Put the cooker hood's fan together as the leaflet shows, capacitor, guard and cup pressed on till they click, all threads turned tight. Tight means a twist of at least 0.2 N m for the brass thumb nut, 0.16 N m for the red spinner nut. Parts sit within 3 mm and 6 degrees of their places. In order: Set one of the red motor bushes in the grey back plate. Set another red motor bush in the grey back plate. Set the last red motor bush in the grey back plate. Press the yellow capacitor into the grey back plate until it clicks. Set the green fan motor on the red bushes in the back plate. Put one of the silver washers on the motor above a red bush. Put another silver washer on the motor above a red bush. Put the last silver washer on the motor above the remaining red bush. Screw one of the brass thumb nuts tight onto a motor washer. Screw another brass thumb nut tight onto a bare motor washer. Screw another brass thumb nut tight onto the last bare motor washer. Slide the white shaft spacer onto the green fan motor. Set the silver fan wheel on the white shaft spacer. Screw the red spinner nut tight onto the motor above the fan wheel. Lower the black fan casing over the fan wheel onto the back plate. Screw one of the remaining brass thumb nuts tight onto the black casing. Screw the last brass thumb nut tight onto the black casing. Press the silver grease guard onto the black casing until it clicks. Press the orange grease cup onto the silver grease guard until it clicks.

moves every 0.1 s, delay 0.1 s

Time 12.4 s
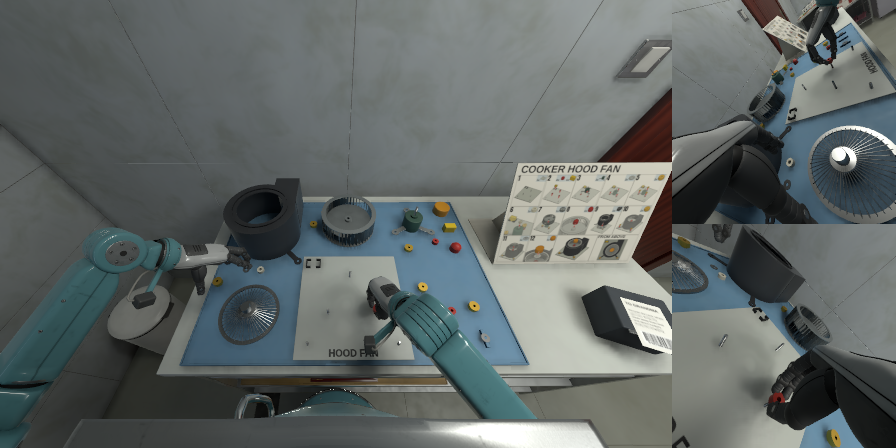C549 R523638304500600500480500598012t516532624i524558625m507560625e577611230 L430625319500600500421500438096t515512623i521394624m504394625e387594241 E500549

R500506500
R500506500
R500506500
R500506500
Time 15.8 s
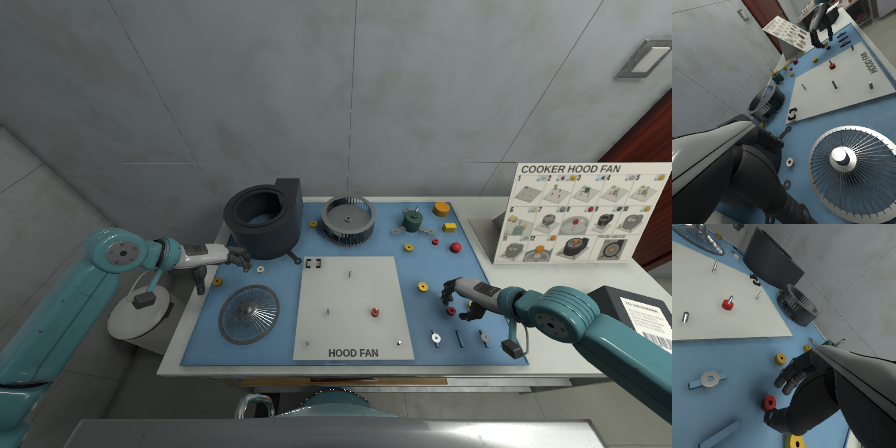C549 R574641305500600500452500588030t515524625i524569625m506569625e621579222 L430625319500600500421500438096t515512623i521394624m504394625e387594241 E500549

R499507500t500505500i500497500m500497500
R499508500t500507500i500495500m500495500
R500509500t500507500i500495500m500495500
R500507500t500506500i500495500m500495500
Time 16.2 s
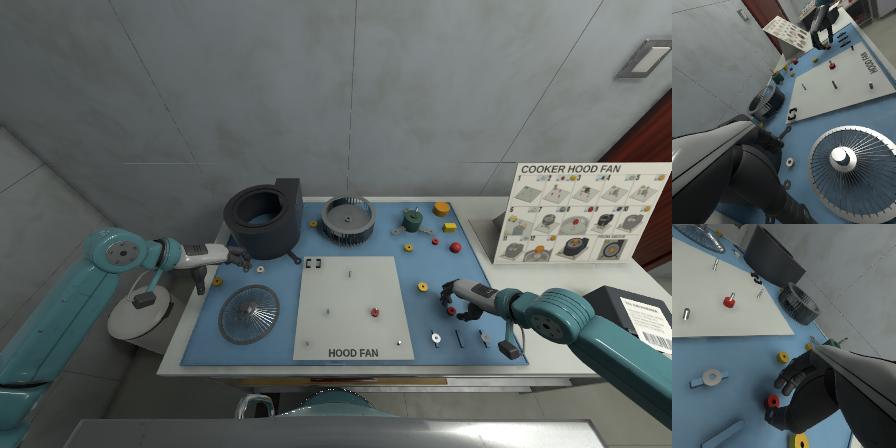C549 R573643305500600500452500588024t515528625i524566625m506567625e620580222 L430625319500600500421500438096t515512623i521394624m504394625e387594241 E500549

R500505500t500505500i500495500m500495500
R500503500t500505500i500495500m500495500
R500502499t500500499i500495500m500499500
Rt500505498i499499499m500498499
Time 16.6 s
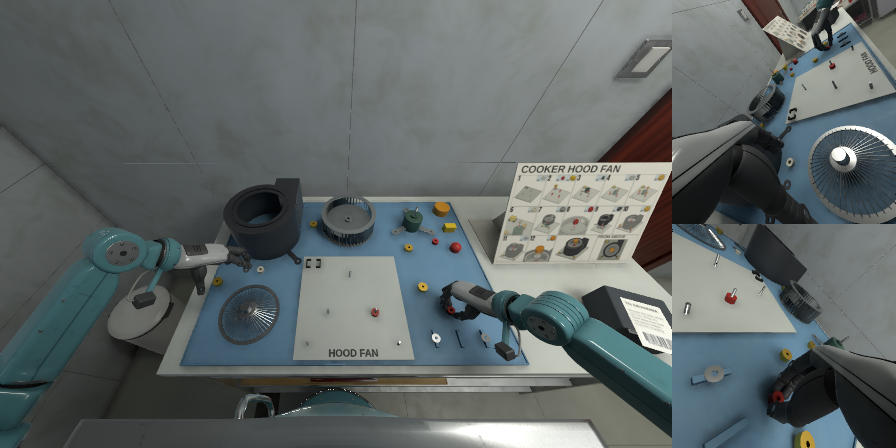C549 R574645305500600500452500588013t515533625i524561626m506561626e619581222 L430625319500600500421500438096t515512623i521394624m504394625e387594241 E500549

Rt501511497i499497499m500496498
R500501500t501514496i499496498m500495497
Rt501510497i499496499m500496498
R500499500t501511497i499495498m500495498
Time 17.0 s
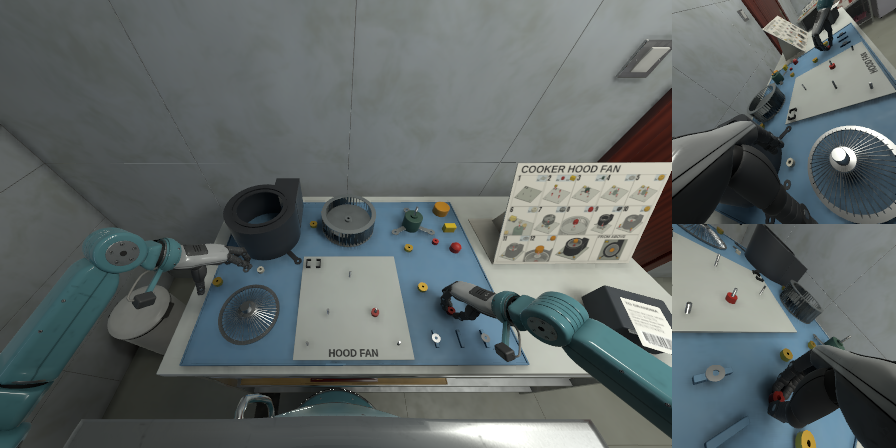C548 R574645305500600500452500588011t515534624i524560625m507561625e619581222 L430625319500600500421500438096t515512623i521394624m504394625e387594241 E500549

R499494500
R496488500
R483482500
R468478500
